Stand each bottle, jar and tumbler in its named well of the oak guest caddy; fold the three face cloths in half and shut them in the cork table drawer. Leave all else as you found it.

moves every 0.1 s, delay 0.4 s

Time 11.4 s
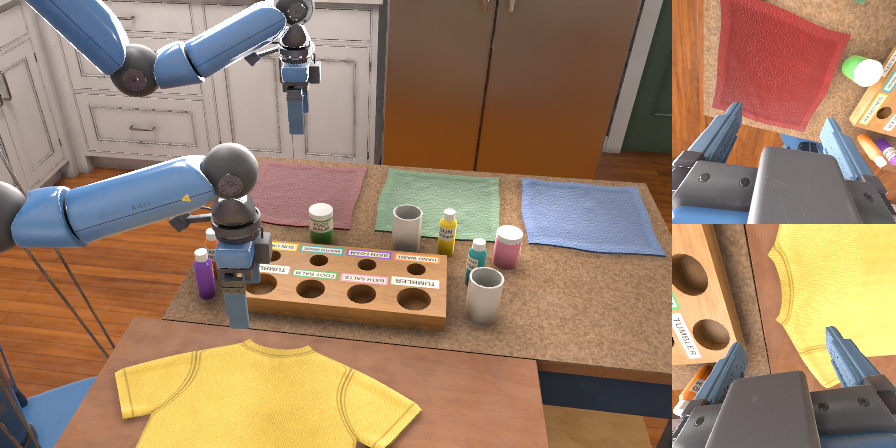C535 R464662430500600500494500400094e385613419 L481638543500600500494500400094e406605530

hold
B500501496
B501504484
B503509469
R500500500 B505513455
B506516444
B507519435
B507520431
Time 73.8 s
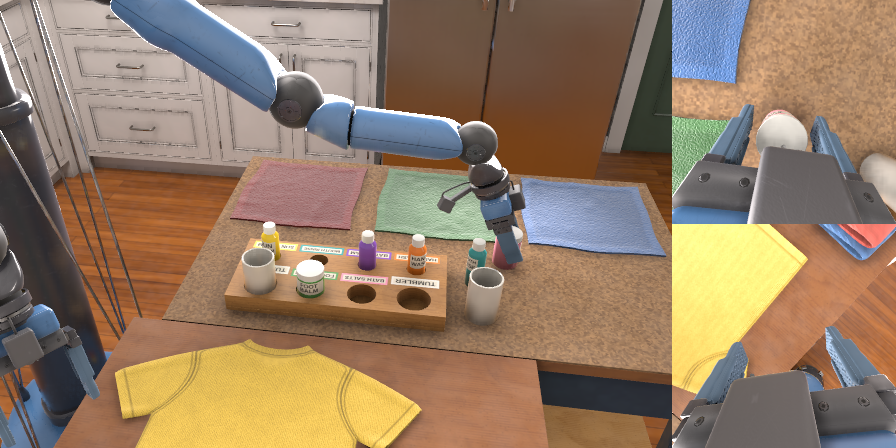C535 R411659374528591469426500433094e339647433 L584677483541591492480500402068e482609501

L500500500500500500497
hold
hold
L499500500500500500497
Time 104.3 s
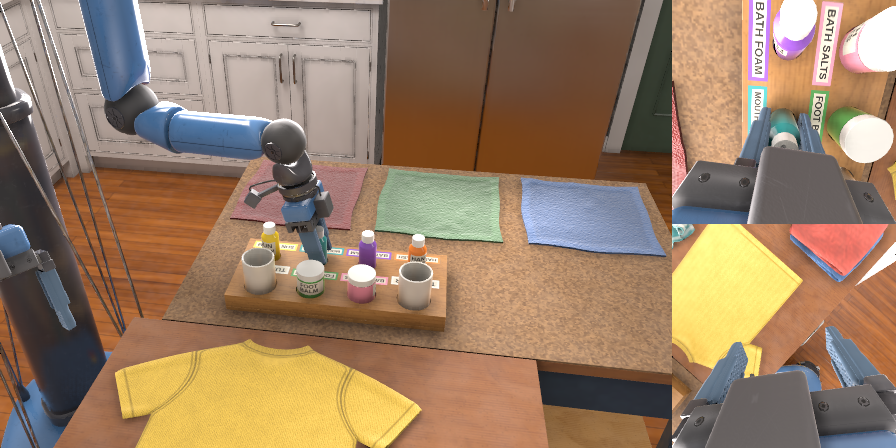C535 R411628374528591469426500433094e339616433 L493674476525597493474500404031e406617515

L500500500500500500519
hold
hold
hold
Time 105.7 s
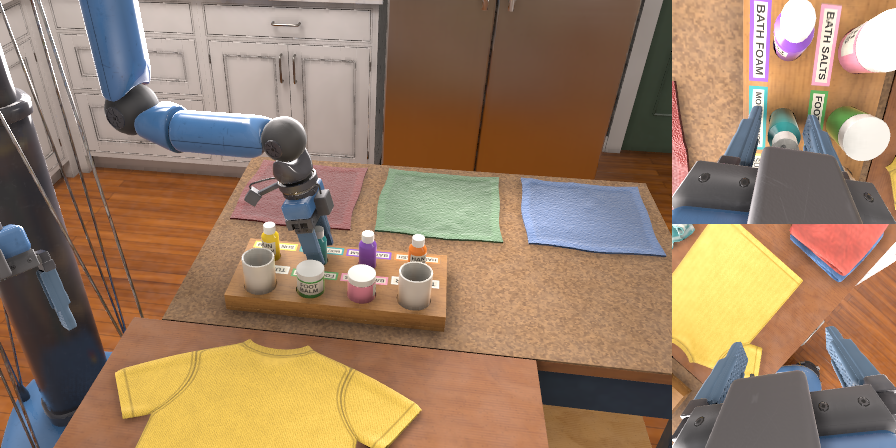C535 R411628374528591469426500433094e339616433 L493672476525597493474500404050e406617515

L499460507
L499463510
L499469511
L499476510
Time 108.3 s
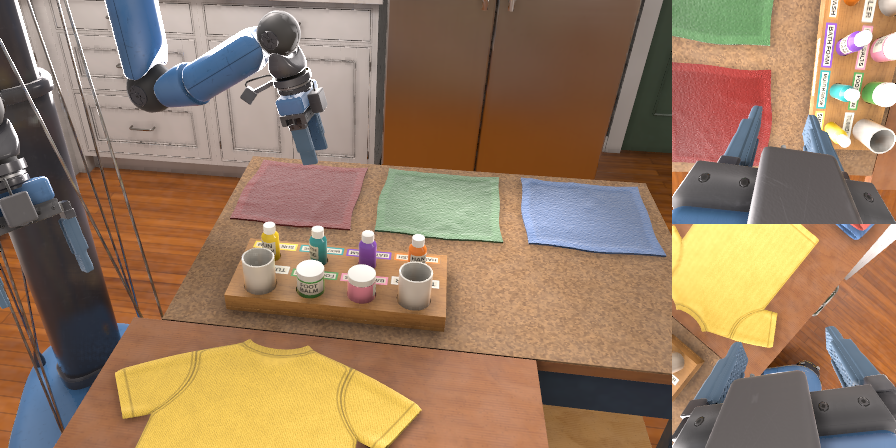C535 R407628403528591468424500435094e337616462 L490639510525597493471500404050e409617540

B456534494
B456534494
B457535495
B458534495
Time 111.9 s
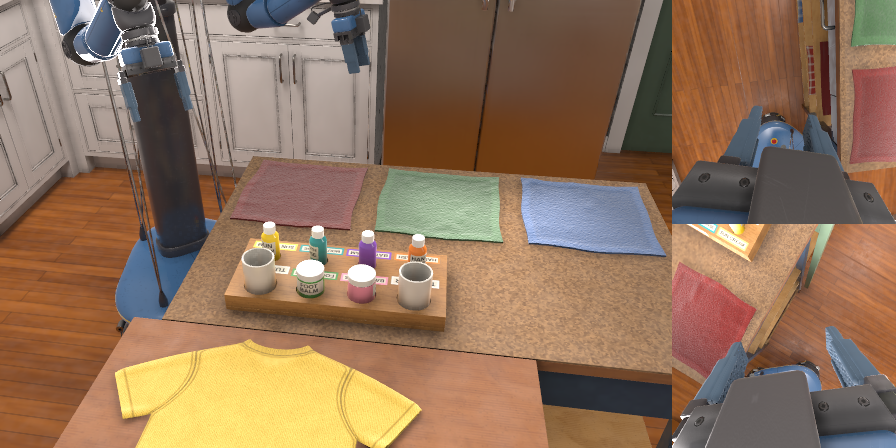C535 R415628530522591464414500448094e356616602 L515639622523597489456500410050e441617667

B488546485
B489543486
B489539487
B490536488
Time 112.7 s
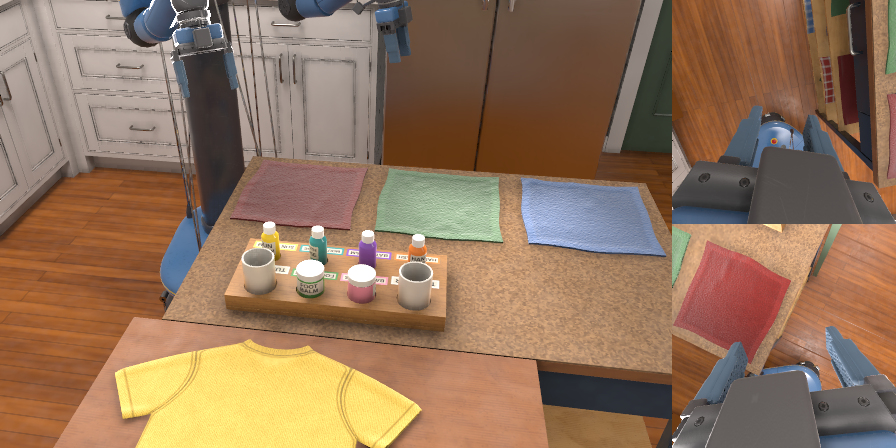C535 R435628559518591462410500457094e382616635 L544640640522597486447500415050e472617691

B496513496
B498508498
hold
hold
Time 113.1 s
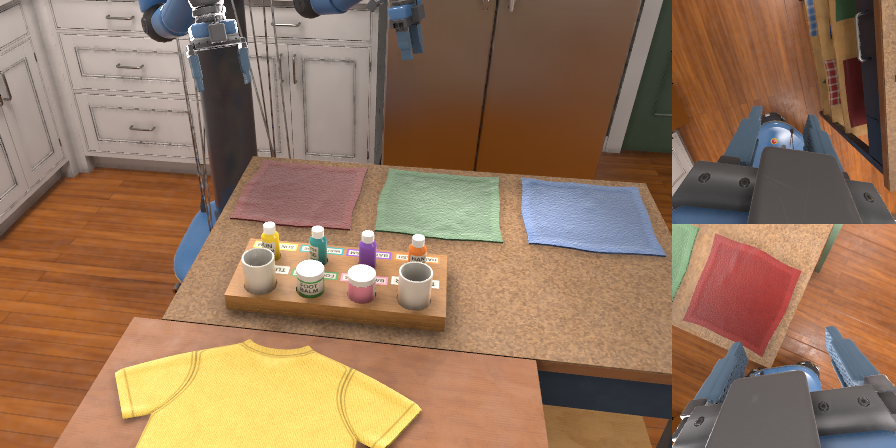C535 R441628566517591461409500460094e390616644 L552640644521597486445500417050e482617698

hold
B500503498
B500509493
B500516487
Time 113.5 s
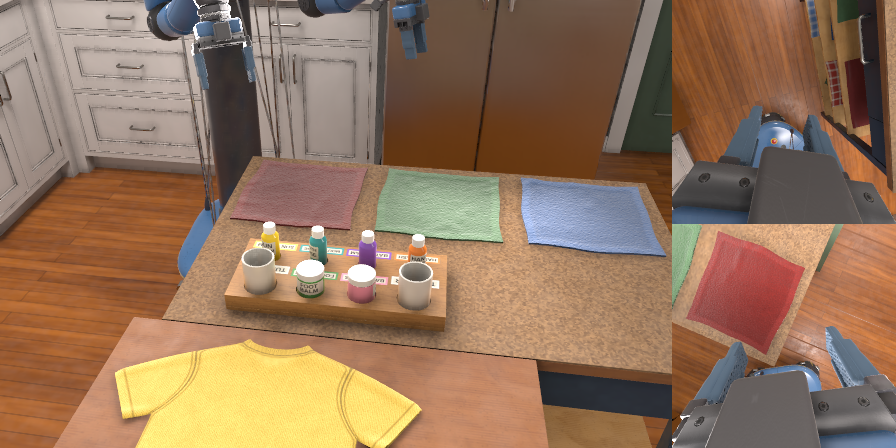C535 R442628568517591461408500460094e393616647 L554639646521597485444500417050e486617700

B501523482
B501530477
B502536471
B502541466
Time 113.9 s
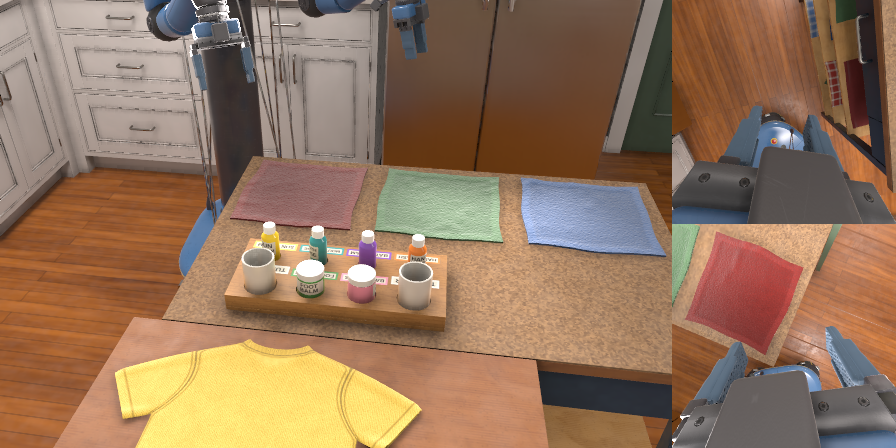C535 R442628568517591461408500461094e394616648 L554639644521597485443500418050e487617700

B503545462
B503550459
B504553456
B504555454
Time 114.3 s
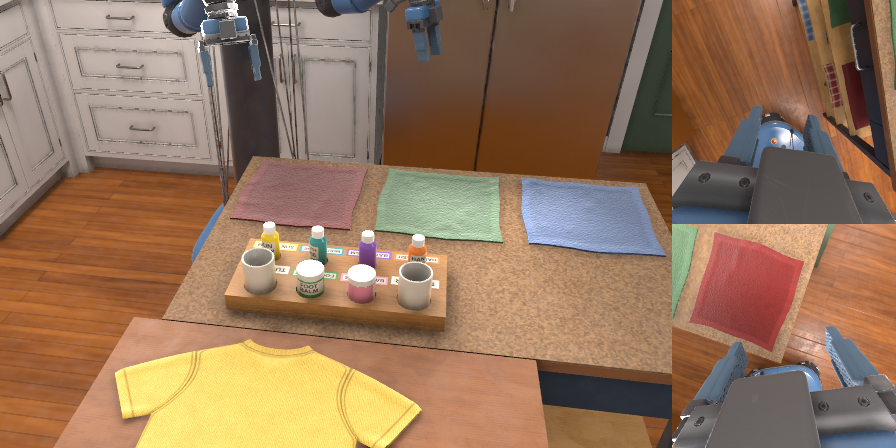C535 R445628572513591460405500469094e402616654 L563639639520597484437500422050e498617700

B504557453
B503558453
B504557453
B504556454
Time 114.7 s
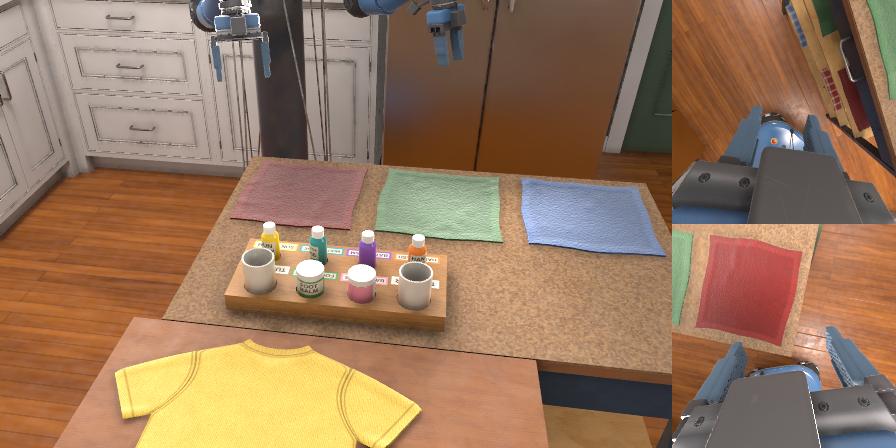C535 R450628578508591458402500481094e418616665 L575639629518597481427500431050e519617698

B504554455
B503551457
B503547461
B502543465
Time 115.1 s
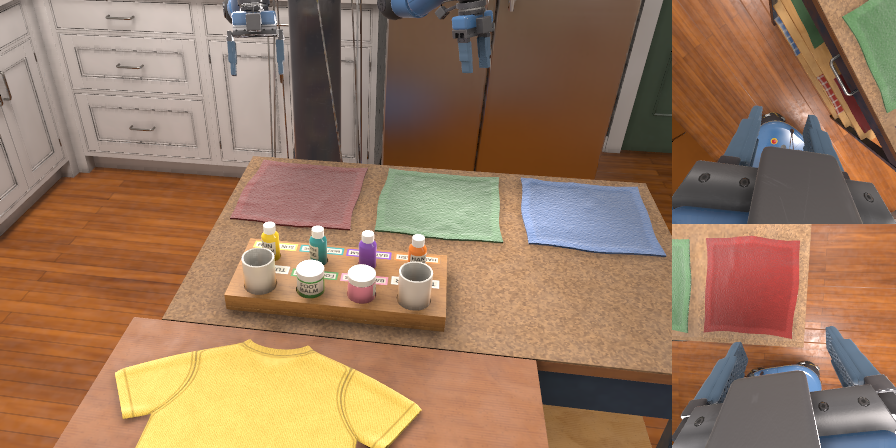C535 R456628583503591458400500494094e437616674 L587639618515597479419500441050e542617692

B502538469
B501532474
B501525479
B501518484
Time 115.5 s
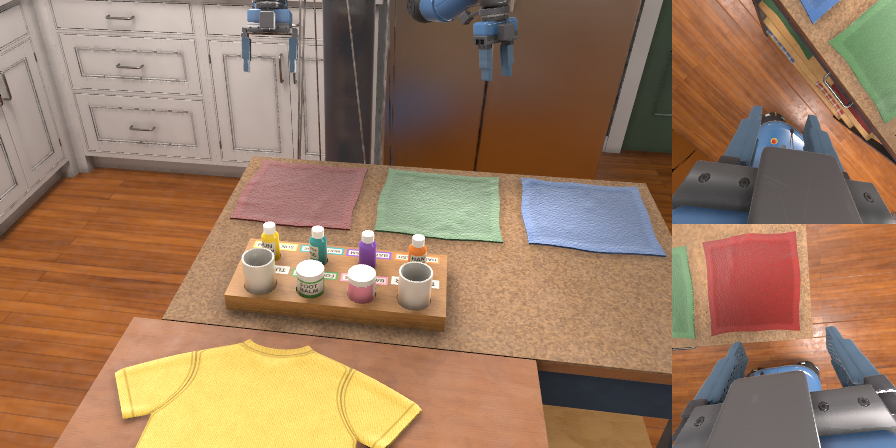C535 R463628588496591458400500508094e455616680 L598640603512597477412500453050e562617684

B501511490
hold
hold
hold
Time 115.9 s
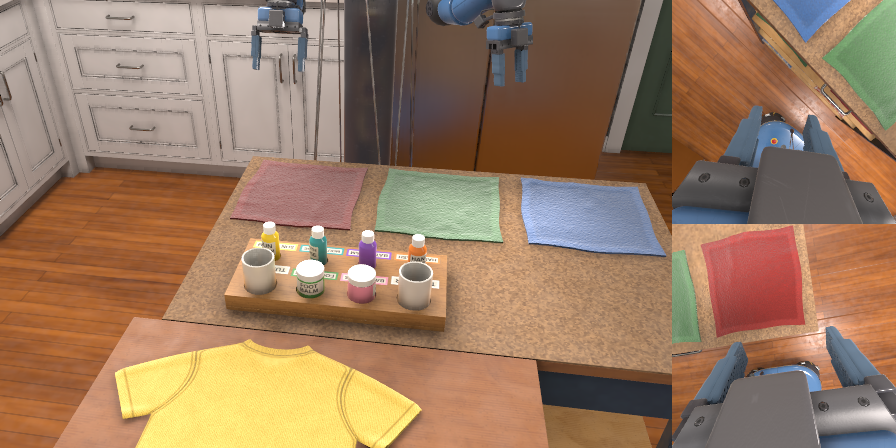C535 R468628590493591458401500516094e468616683 L603640595510597476408500460050e574617678

hold
hold
hold
hold
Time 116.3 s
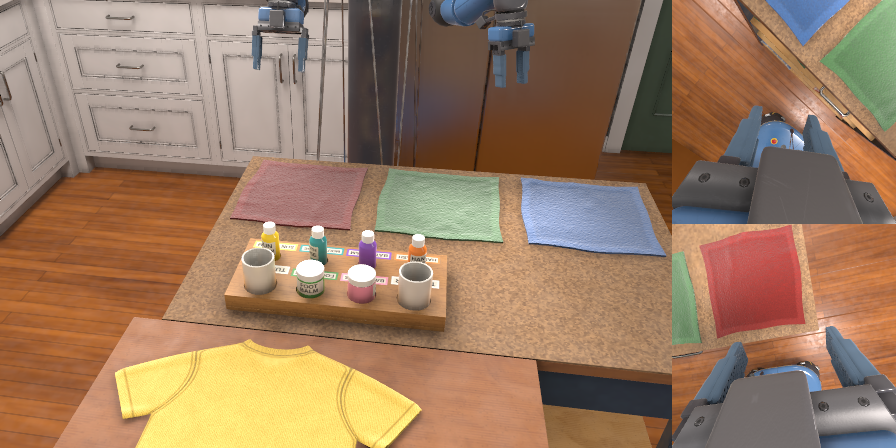C535 R468628590493591458401500517094e470616683 L603640594510597476408500461050e576617677

hold
hold
L498501501500502499500
L497503501499504498497
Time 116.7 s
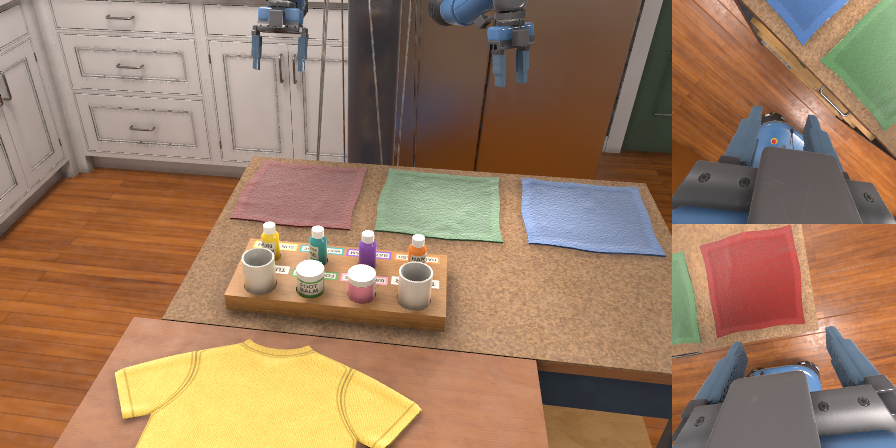C535 R467628590493591458401500517094e470616683 L603639594510597476408500461050e576617677

L496505501499507498500
L495507501499509497500
L493509502499511496500
L492510502499512495497
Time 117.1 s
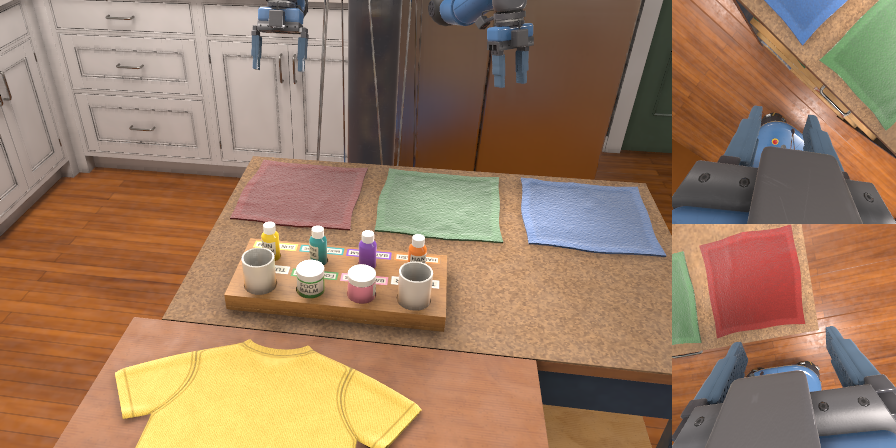C535 R467628590493591458401500517094e470616683 L603640594510597476407500462050e576617677

L491510502498513494500
L490511502498515494500
L490512503498516494500
L490512503498515494496
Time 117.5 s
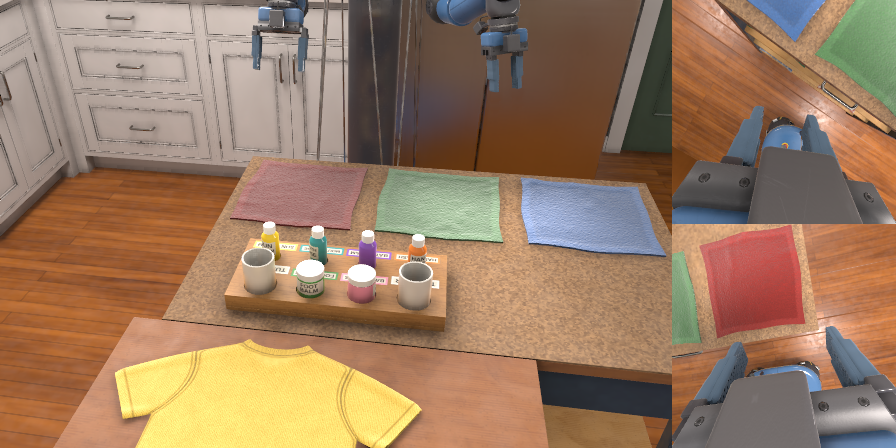C535 R467628590493591458401500517094e470616683 L600643594512596473403505477044e575617681

L490512503498515495500
L490512502499516495500
L490512502499516494500
L490512502498515494496
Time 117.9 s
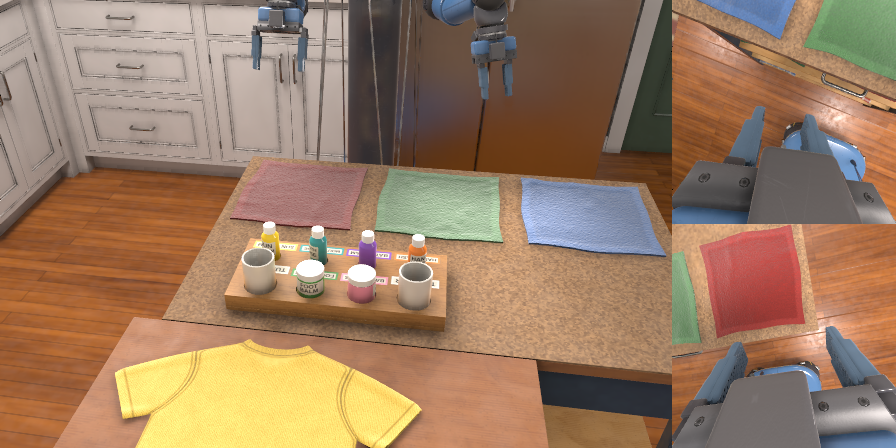C535 R467628590493591458401500517094e470616683 L596649595514594467401514499040e574617689

L490512503498515494500
L489511503498515494500
L489511502498515494500
L489512502498515495496
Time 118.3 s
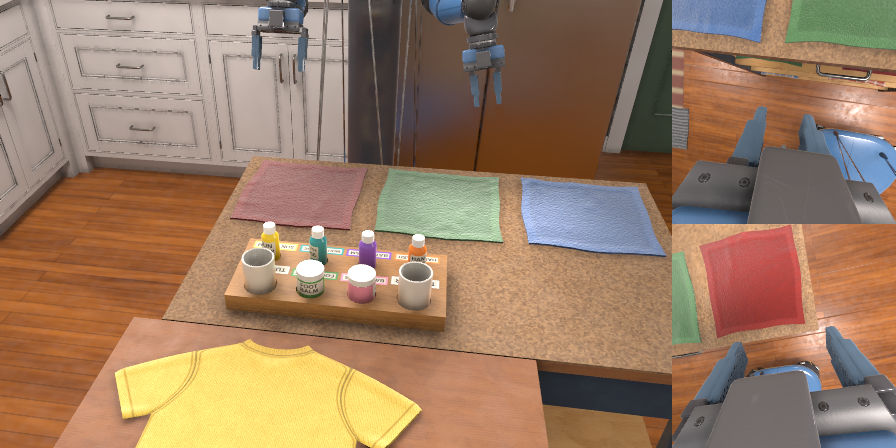C535 R467628590493591458401500517094e470616683 L591654596513592462405523522036e573616696

L490512502498515495500
L490512502498516494500
L490512502499516494500
L490511501499515494497
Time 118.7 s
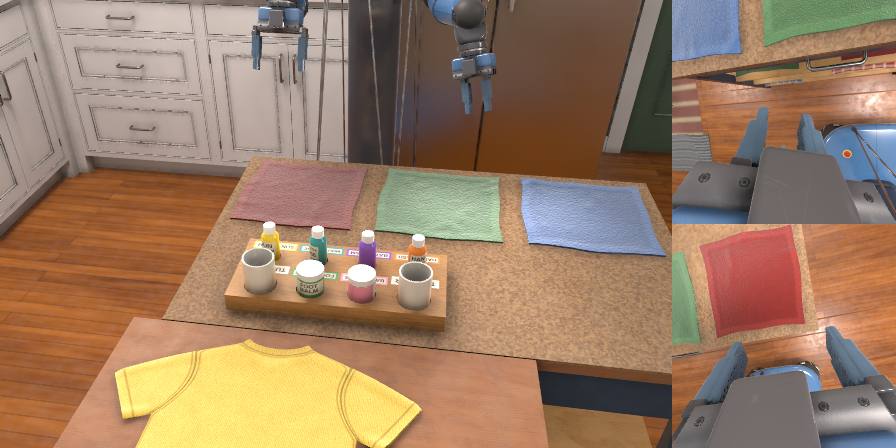C535 R467628590493591458401500517094e470616683 L587659597513590457414531540036e574614702

L491511500498515494500
L492510500498515495497
L492510499498515495500
L491511499498516494500
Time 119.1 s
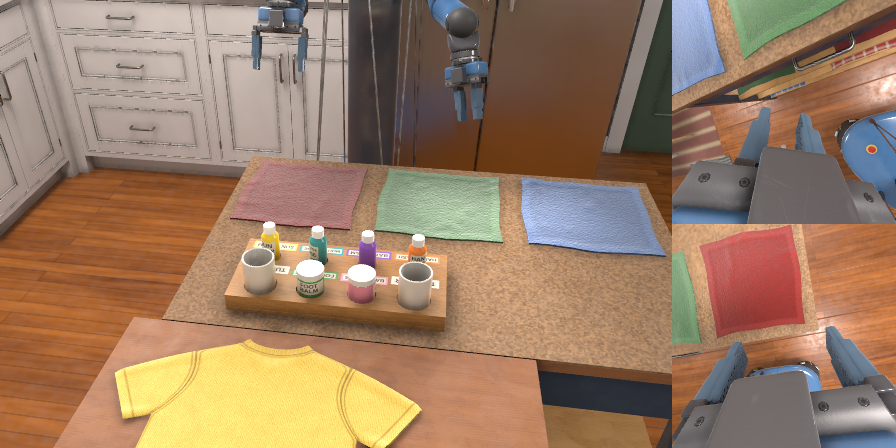C535 R467628590493591458401500517094e470616683 L583664598510587453429539558032e575613706

L489515497498516494500
L486520495499515494500
L486523493499515494500
L486523491498515495500
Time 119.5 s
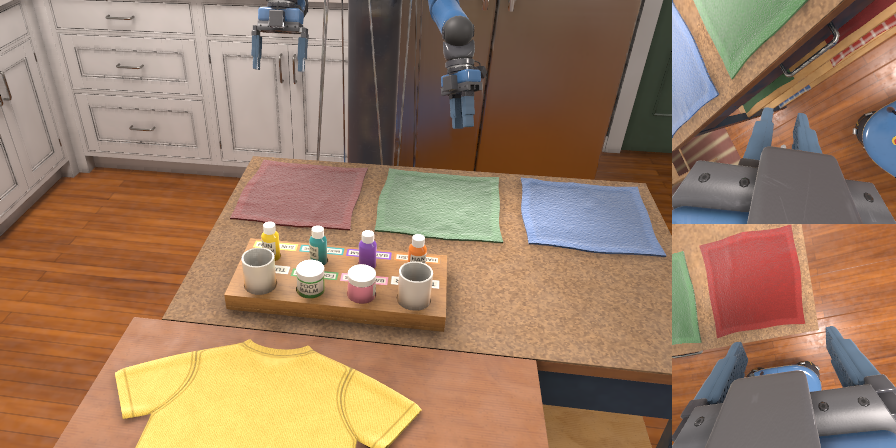C535 R467628590493591458401500517094e470616683 L578669598505585448450548573026e576612708

L487523489498515495500
L488522488498515494500
L489521487498516494500
L490522487499516494500
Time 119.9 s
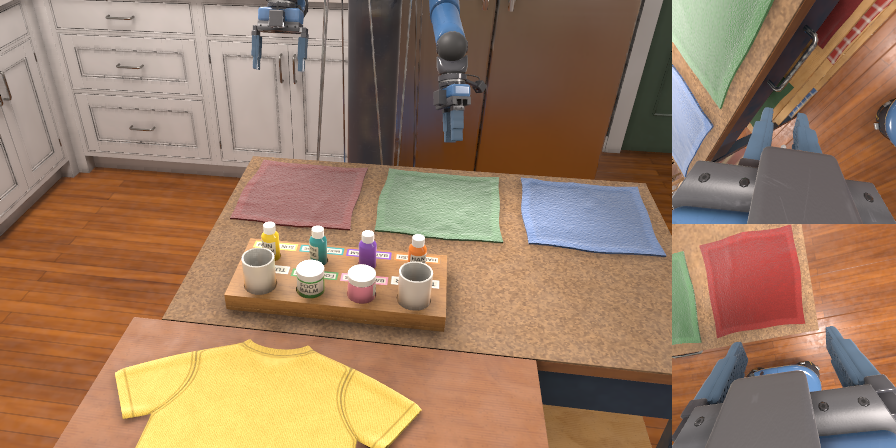C535 R467628590493591458401500517094e470616683 L572679595500584445474553581026e578613706

L491521487499514495500
L492521487498512496500
L493524485499507497500
L495526483
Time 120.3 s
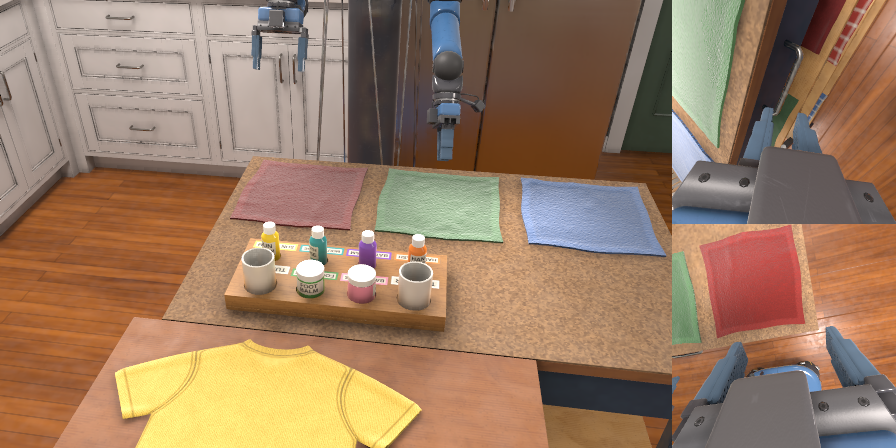C535 R467628590493591458401500517094e470616683 L567689590494582444498556583026e578615699

L496523484
L497519487
L498513490
L500509494
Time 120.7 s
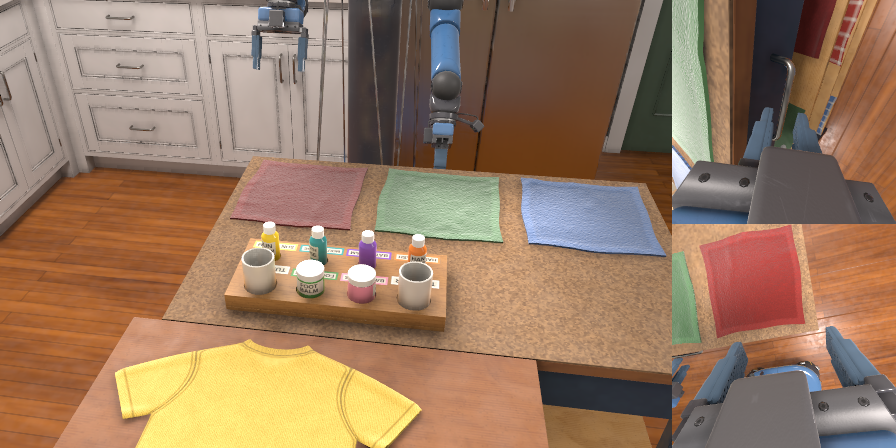C535 R467628590493591458401500517094e470616683 L564699583491582443513557581026e577617690

L500504498
hold
hold
hold
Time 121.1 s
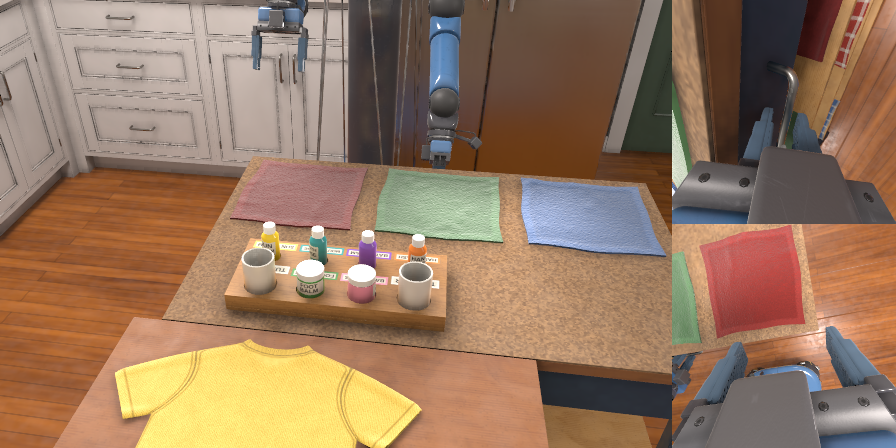C535 R467628590493591458401500517094e470616683 L563707578491582444513557581026e576617680

L500500500500500500492
hold
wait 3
L500500500500500500492
hold
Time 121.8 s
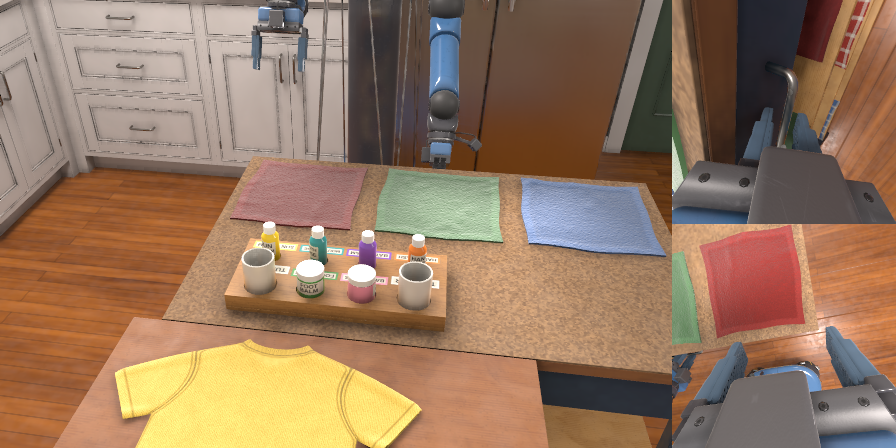C535 R467628590493591458401500517094e470616683 L563708577491582444513557581026e576617678

L500500500500500500496
hold
L500500500500501500496
hold
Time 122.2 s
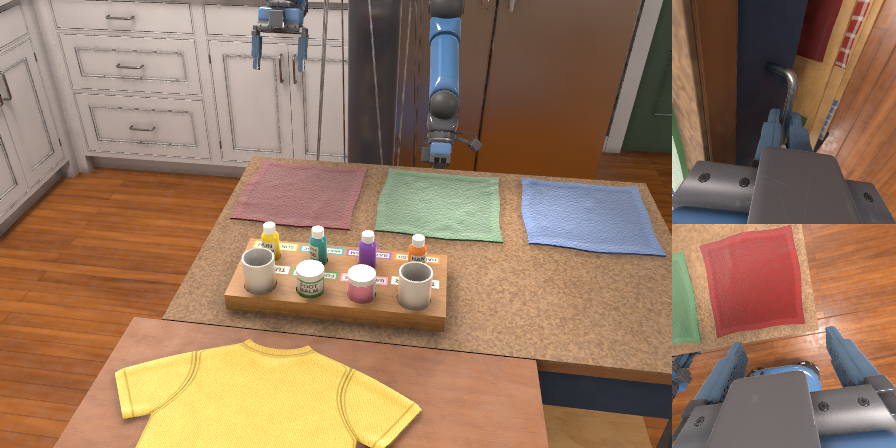C535 R467628590493591458401500517094e470616683 L563708577491582443513557581010e576617678

hold
L500500501
L501500503
L501500505
L502500509
L502500513
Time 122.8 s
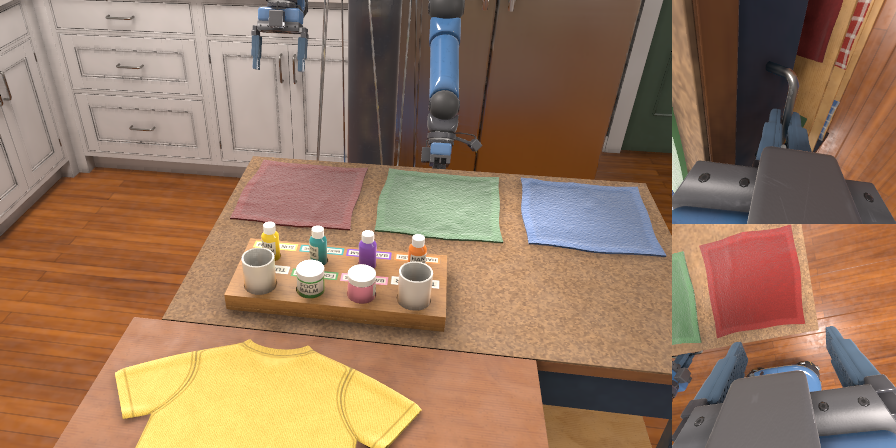C535 R467628590493591458401500517094e470616683 L563708577491582444512557581009e576617678

L503500518
L504500522
L504500525
L504500525
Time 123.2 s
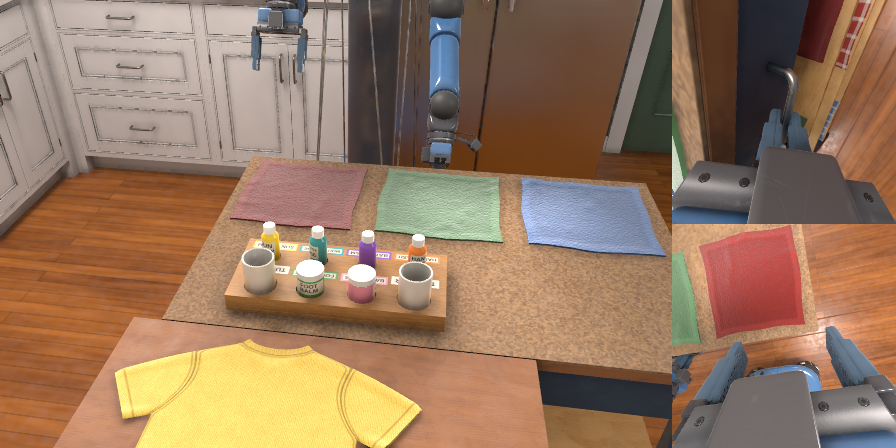C535 R467628590493591459401500517094e470616683 L563708578491582443512558581009e576617679

L505500527
L505500529
L506500531
L506500531
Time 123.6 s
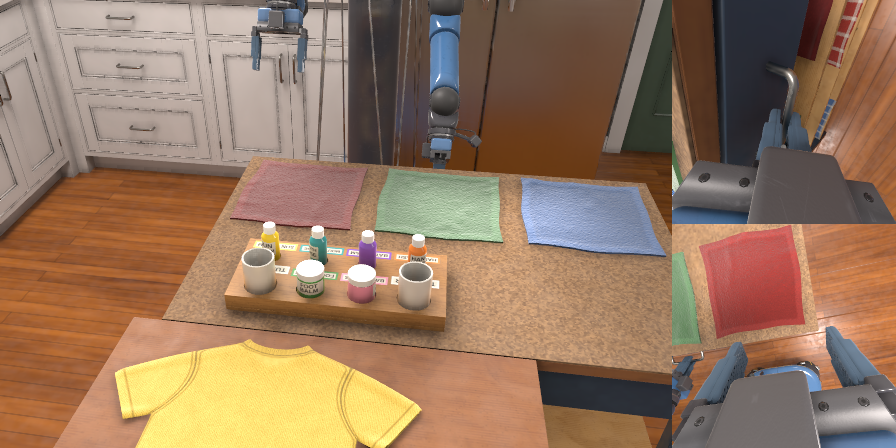C535 R467628590493591458401500517094e470616683 L564708584491581443512558581009e576617684

L506500532
L506500532
L506500532
L506500531
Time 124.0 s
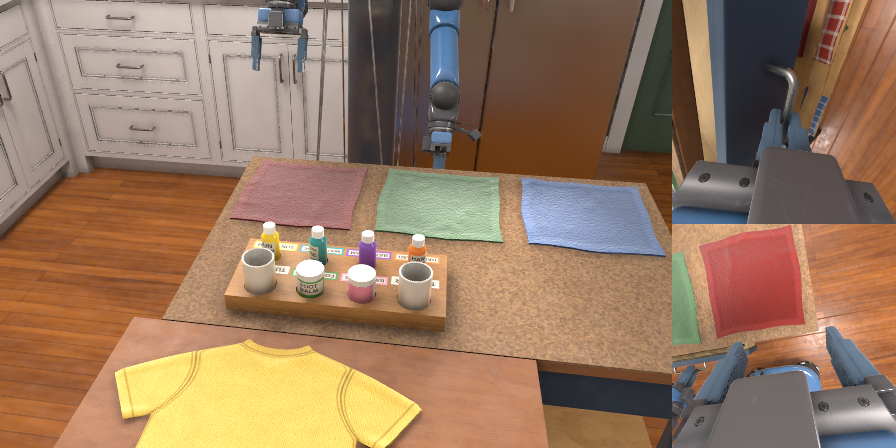C535 R467628590493591458401500517094e470616683 L565708593490581443512558580009e577616693

L506500531
L506500531501501500500
L506500529
L505500527
